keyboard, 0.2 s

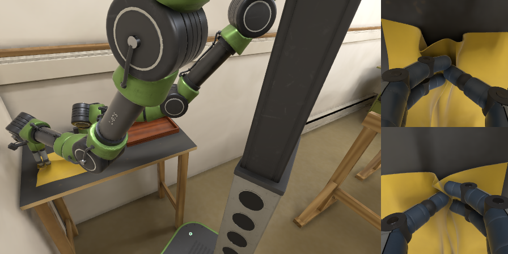R -408 660 731, 0 100 0, 50 0 -86, 0, tips 0 -4 144, 12 8 147, -12 11 145. L -563 661 642, 0 100 0, -50 0 86, 0, tips 0 8 143, 12 -1 145, -12 -5 145. Base. Camera 1526, 4 57 82, 100 -7 0

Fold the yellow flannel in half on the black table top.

L> z5 thumb 0 11 3 index 0 -14 3 middle 0 -12 3
